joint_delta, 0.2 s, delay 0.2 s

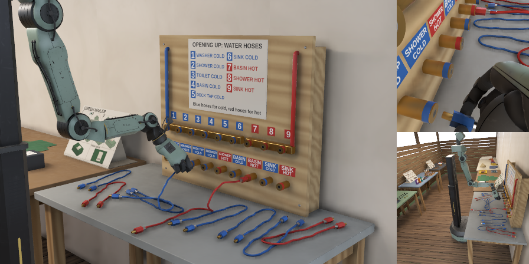R joints 2 9 82 -26 -68 110, 651 -88 94, 52 20 -83, -5 -96 -27, 5, tips 23 38 129, 26 70 130, 8 54 76, -14 52 67. Torso joints 822. Base. Camera -799 -1576 683, 71 68 -20, 69 -72 -1

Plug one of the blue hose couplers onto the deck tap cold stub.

R499514472497512507495t502511496i501490496m500500500r500500500 B500500500
